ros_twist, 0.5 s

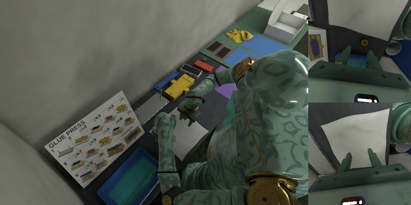R 266 -191 102, 4 -1 -100, -85 53 -4, 49. L 368 -37 101, 3 -2 -100, -85 52 -3, 51. Base. Camera 328 375 992, 12 -59 -80, -98 -20 0

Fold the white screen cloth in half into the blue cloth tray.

right_twist: {linear: {x: -0.041, y: -0.097, z: -0.061}, angular: {x: 0.02, y: 0.04, z: -0.03}}
right_gripper: {position: 0.052}
left_twist: {linear: {x: -0.040, y: -0.098, z: -0.062}, angular: {x: 0.02, y: 0.03, z: -0.03}}
left_gripper: {position: 0.051}
cmd_vel: {linear: {x: 0.000, y: 0.000}, angular: {z: 0.000}}
